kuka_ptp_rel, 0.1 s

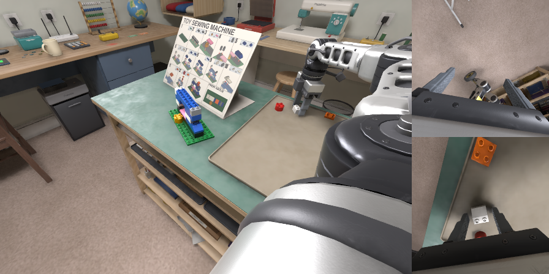R joints 78 94 -92 50 -81 80 94, 239 -734 23, 0 0 -100, -66 75 0, 52. L joints 93 99 -82 113 -86 100 -120, 301 471 123, 0 0 -100, 72 -69 0, 110. Torso joints 324. Base. Head -47 42. Camera 97 -61 404, 51 -54 -67, -73 -68 0

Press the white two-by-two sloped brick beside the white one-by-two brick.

R: GRIP(12.4)
